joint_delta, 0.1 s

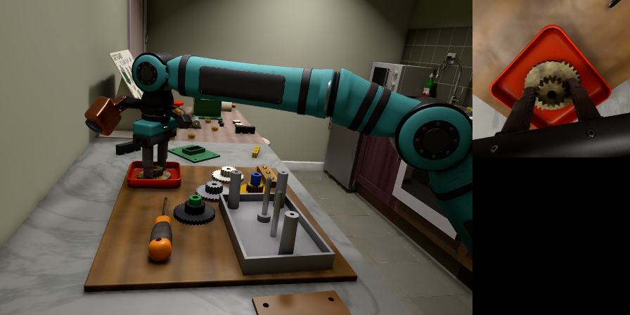R joints 14 35 54 0 90 4, 967 -224 39, 1 0 -100, 30 95 0, 47. Camera 775 509 334, 0 -95 -32, -100 -4 9

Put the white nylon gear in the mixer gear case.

R500501484500516500500
